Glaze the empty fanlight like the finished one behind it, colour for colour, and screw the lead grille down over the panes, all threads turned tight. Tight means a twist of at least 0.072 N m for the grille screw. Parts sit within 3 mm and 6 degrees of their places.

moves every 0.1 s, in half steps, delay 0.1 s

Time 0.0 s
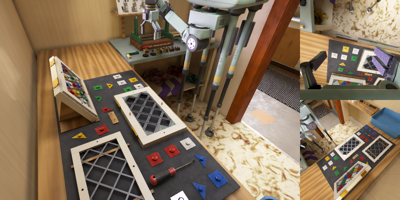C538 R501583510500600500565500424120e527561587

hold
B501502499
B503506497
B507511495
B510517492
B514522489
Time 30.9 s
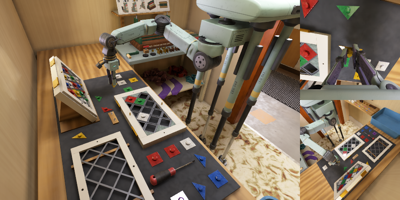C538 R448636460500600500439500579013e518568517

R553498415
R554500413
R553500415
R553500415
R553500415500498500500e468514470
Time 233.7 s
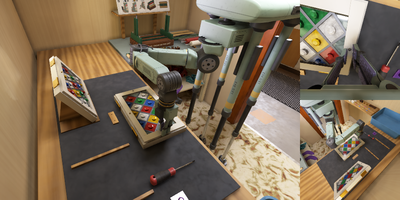C538 R517641372500600500578500437014e486592456

R507500497500384500500
R506500499500400500500
R504500501500414500485
R503500500500444500500
R503500500500470500500
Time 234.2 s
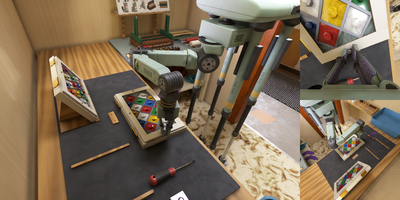C538 R518641372500600500599500516009e486594455

R501500498500488500500
R500500500
hold
hold
R498500499498528499500
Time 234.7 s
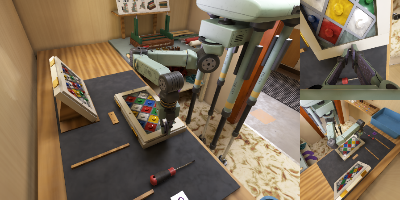C538 R518641372500600500598500521008e486594455

R497500500498560499500
R496500499500588500500e499500504
R494500501500604500500
R494500501500612500500
R495500504500618500500
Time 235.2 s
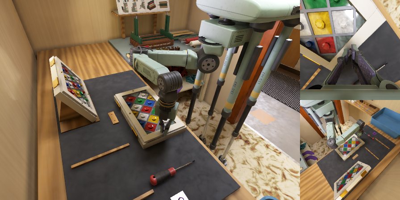C538 R517641372500600500589500454007e486593456

R497500505500616500500
R497500505500616500500
R498500506500618500500e501488508
R498500506500616500500
R500500507501620498500
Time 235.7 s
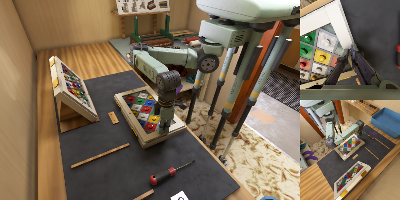C538 R516641374500600500501500400007e486590458

R503500507501618498500
R503500507503618500500e502486501
R504498505503620500500
R505498503502620501500
R505498503500618500500
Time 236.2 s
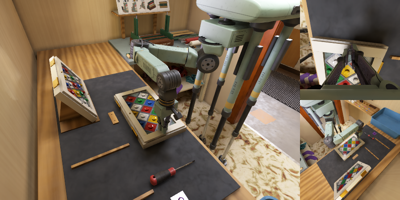C538 R517641375500600500407500464007e487584460

R506498502500616500500
R507498500501616498500e503482495
R506498499501618498500
R507498497503618500500
R505498496503618500500
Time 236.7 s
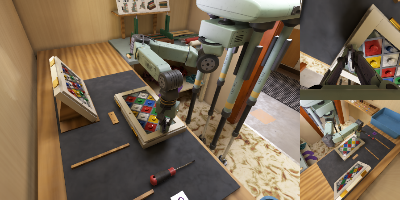C538 R519641375500600499417501556007e487580460

R505498496500620500500
R503498495500620500500e505476496
R502498494500620500500
R501498496501616498500
R499498494501614498500
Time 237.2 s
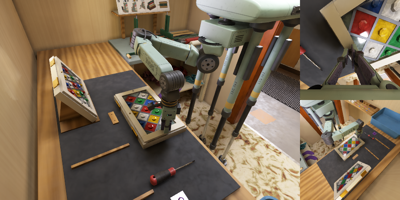C538 R519641373500600500512500599007e489572459

R498498496500604500500
R498498496502586501510e505480493
R500498497502554501507
R498498499500530500500
R500500500
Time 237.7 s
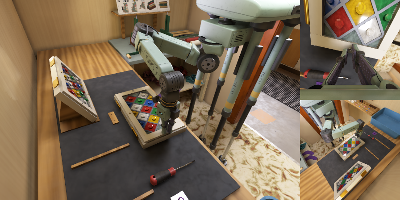C538 R519641372500600500578500563015e491566457

R500500500500504500500
R500500500
hold
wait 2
R499490494500498500533
R498480489500496500500
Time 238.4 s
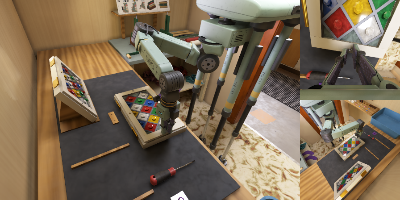C538 R519641372500600500579500562015e491565457

R497480480500490500500
R495484477500480500500
R494488471500468500500
R495490469500454500500
R495492469500430500500
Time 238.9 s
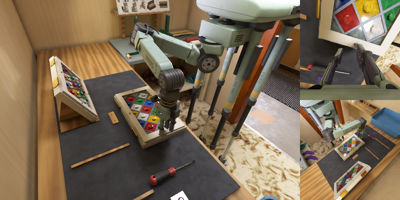C538 R518637367500600500569500573044e491565453

R494494471500408500500
R493496468500396500500
R493498468500394500500
R493498468498394499500e494532474
R493498468497392500500e495534472
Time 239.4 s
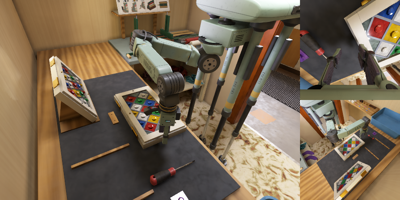C538 R516635359500600501494499600048e489571445

R495498469499392502500
R493498468500392500500
R493500468498396499500
R494502471498396499500
R494500471499394502500
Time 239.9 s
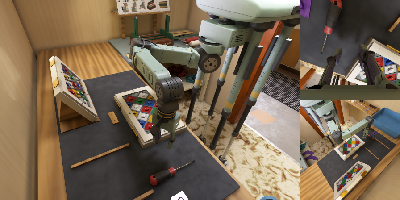C538 R514635350501600500413500550048e489578437

R493500468499392502500
R493500468500392500500
R493500468500392500500
R495500469498394499500
R495502469498394499500
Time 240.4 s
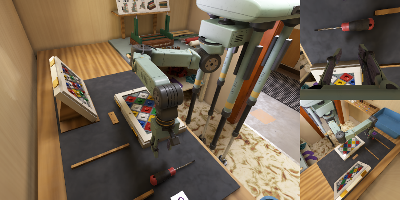C538 R513635342500600501410500455048e490582429

R493502468497394500500
R493502468499394502500
R495502469500394500500
R493502468500396500500
R493504468498414499500
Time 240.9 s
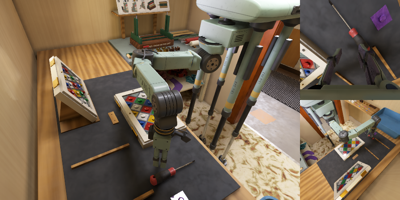C538 R511635334500600501487501401048e492584421

R493504468497436500500
R494506471499456502500
R494508471500468500500
R495516477500480500500
R497520483499490502500
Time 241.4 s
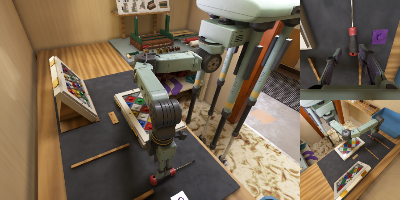C538 R509636325501600500542500409048e495586414

R499516492499496502500
R500508497
R500504500
hold
hold
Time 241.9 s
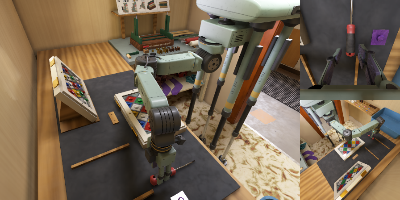C538 R509640323500600500546500411048e496587412

hold
R502506501504500491500
R502514501508500481500
R503522500513500475500
R503524500514502473500
